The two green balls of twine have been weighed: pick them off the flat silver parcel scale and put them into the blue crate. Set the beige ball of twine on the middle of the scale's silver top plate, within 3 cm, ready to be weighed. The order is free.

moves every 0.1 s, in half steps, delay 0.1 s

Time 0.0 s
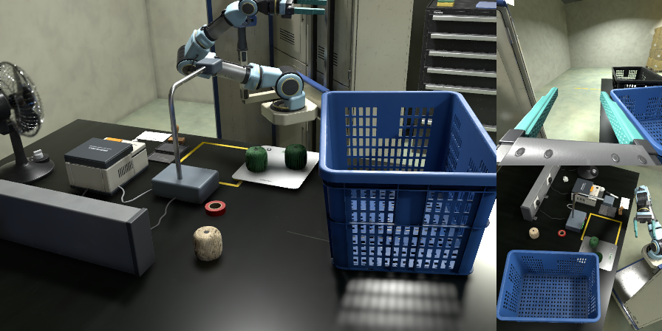C527 R564585704598508482481515403080e441636750

hold
R503518488498502507500e502504486
R507548465494504519500e504510465
R509572448491504529500e507512452
R508584440489506533500e509500466
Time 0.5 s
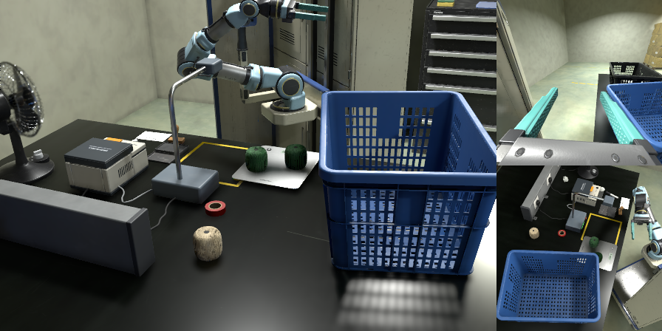C527 R565592699597516480478510403080e442637747

R503588440491506534500e509486486
R500588446492506536500
R496586448492506536500
R492584452492506536500
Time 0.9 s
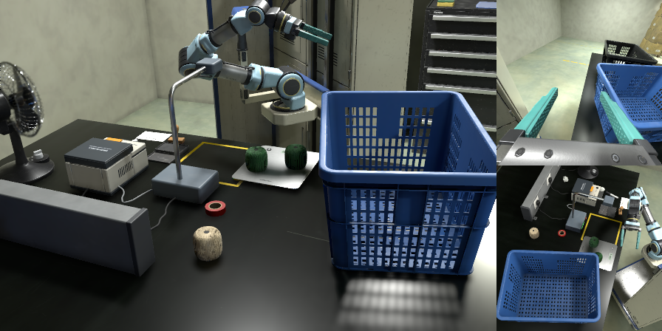C527 R565611686589538475474497404080e444636742

R487584455492508536500e512466509
R482584459493508538500e512462513
R475582463495508536500e512462516
R472580469495506536500e514462515
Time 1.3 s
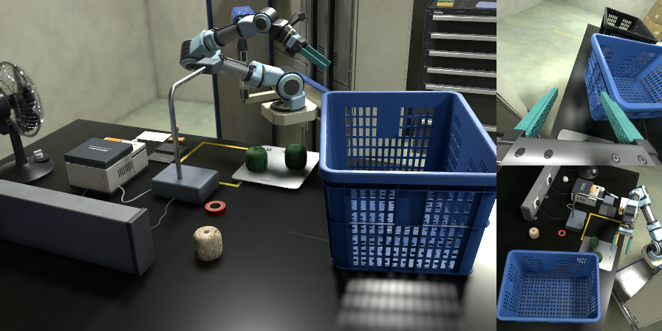C527 R562630676574559468472484405080e446630742

R468578474495508536500
R462576479497508537500
R456574481499510536500
R453574483498514534500
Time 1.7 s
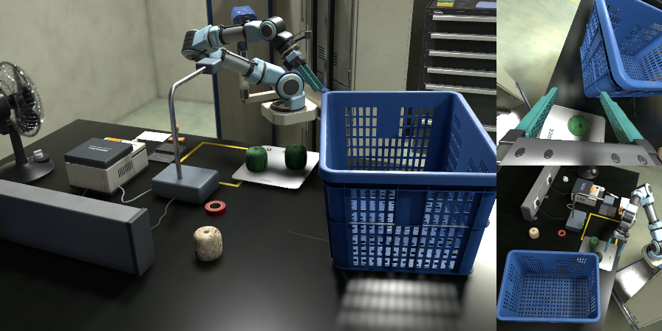C527 R554647670555575462473473408080e449622746

R455570486498520531500
R456564488502526526500
R462556489503530518500
R467548489504534512500
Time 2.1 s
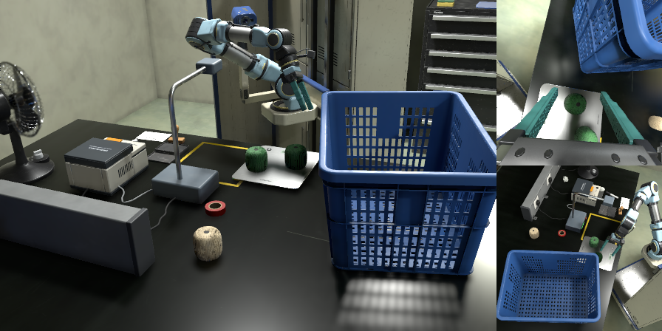C527 R544662667531584456464467413080e454612751

R474538492502536506500e544442519
R480528493503536500500e543448518
R485520496504536495500
R489516496502536493500
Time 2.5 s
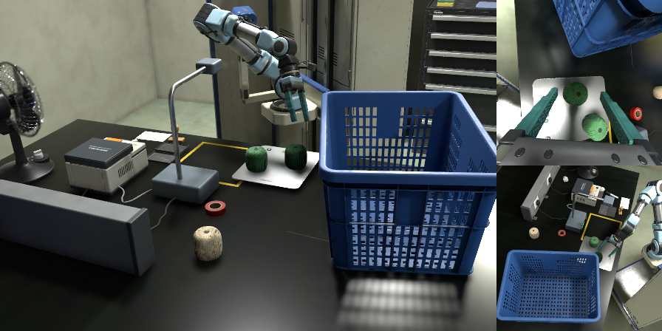C527 R539670665516586452443468424080e462600755

R492512496501536492500
R493508498502534489500
R494506499502534486500
R497504500502534486500
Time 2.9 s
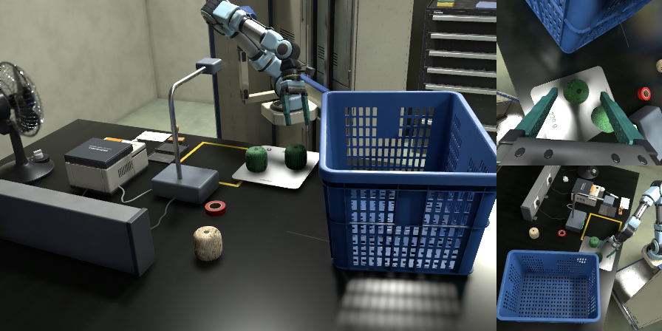C527 R537673664510586450423474442080e470593757

R497504500502532486500
R496506498499532486500
R496508498499534486500
R498508497499534486500
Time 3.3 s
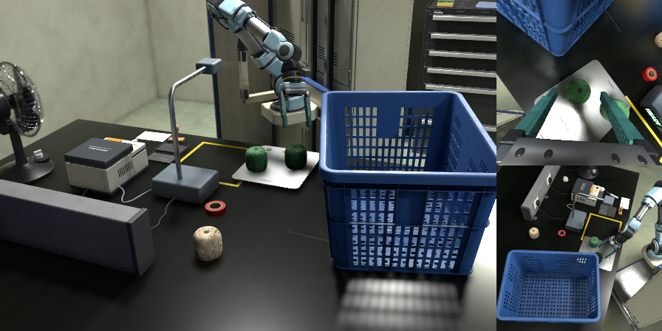C527 R536675663506585448408484463080e476588759

R498510497501532484500e541472502
R498514497501532484500e546472501
R498524494500532487500e551472492
R497536490499530488500
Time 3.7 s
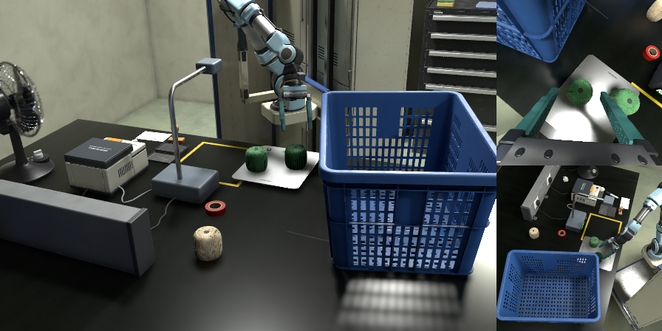C527 R536678663503585448401495487080e485582760

R497532490498520491500
hold
hold
hold
